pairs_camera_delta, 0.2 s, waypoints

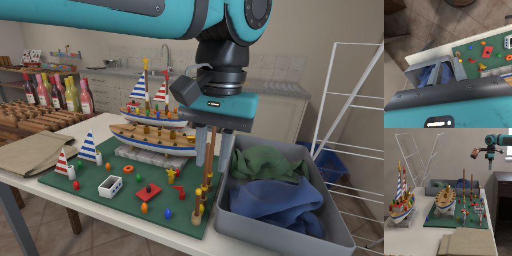R 34 56 316, -6 92 39, -92 -20 33, 28. Base. Camera 443, 5 -92 -40

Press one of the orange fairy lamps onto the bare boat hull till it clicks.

position x=-44 y=+26 z=+41 rotation rx=+0.4 ry=-0.1 rz=+0.1 | base forward=+0 left=+0 turn_left=+0.0
